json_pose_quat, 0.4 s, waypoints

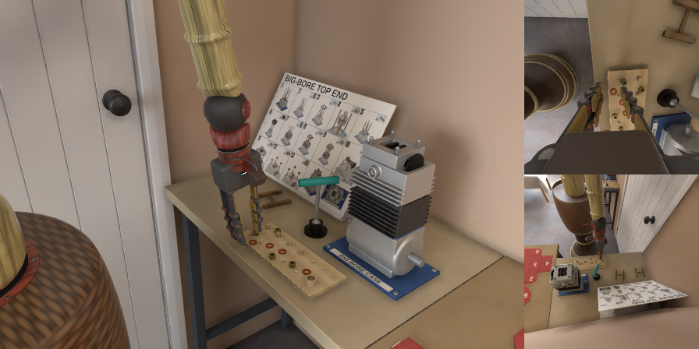R 551 -2 48, 14 -4 -99, 95 -28 15, 37. Base. Camera -58 -507 562, 71 54 -44, 61 -79 0
{"arm": {"position": [0.551, -0.002, 0.048], "rotation": [0.059, 0.800, 0.596, 0.044], "gripper": 0.037}, "base": [0.000, 0.000, 0.000]}

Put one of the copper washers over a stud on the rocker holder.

{"arm": {"position": [0.552, -0.004, 0.047], "rotation": [0.059, 0.800, 0.595, 0.044]}}
